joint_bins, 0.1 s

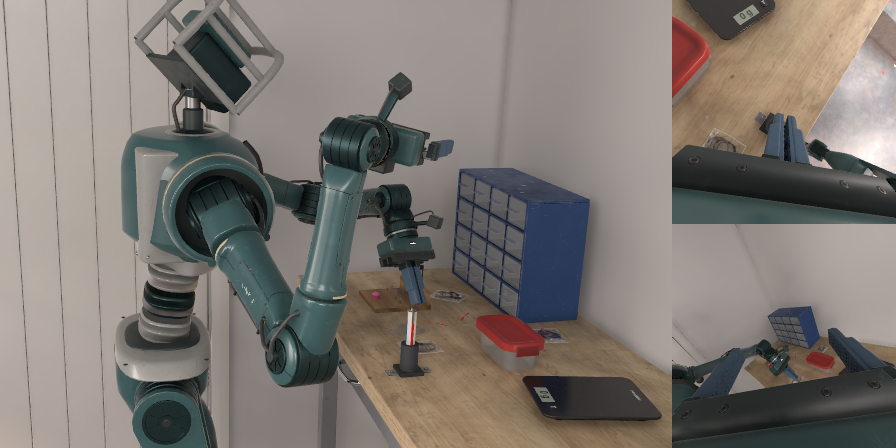R joints 24 56 52 117 -62 88 2, 319 -362 1401, 67 74 -7, 73 -67 -15, 110. L joints 66 15 -69 96 -110 74 7, 457 -88 1038, 12 -51 -85, -92 -38 10, 4. Torso joints 486. Base. Camera -115 -1514 1576, 26 93 -25, 96 -26 3

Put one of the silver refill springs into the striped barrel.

128 128 128 128 128 128 128 255 128 128 128 128 128 129 128 0 128 128 128 128
